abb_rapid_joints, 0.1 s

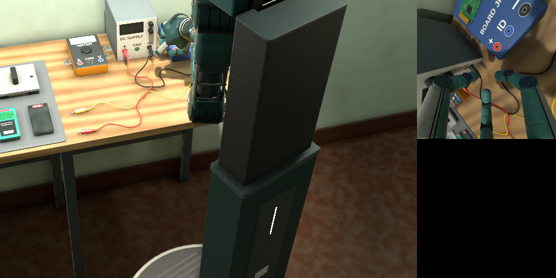R joints 39 7 96 45 -44 144, 524 -216 73, 53 6 -85, -83 26 -50, 34, tips 0 -25 152, 22 13 152, -22 13 152. Torso joints 691. Base. Camera -767 811 1311, 51 -50 -70, -64 -76 8
MoveAbsJ [38.7,6.6,95.9,45.0,-44.3,144.4], vmax, fine, tool0;
g_MoveTo 34.2;
Set_thumb [0.0,-24.9,152.2];
Set_index [22.3,12.9,152.4];
Set_middle [-22.1,12.8,152.5];
Set_torso [690.8];
Set_base [0.0,0.0,0.0];

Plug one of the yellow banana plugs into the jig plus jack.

MoveAbsJ [35.7,6.5,100.6,37.0,-52.6,134.4], vmax, fine, tool0;
g_MoveTo 35.3;
Set_thumb [0.0,-25.9,152.3];
Set_index [22.7,13.2,152.6];
Set_middle [-23.1,12.8,152.5];
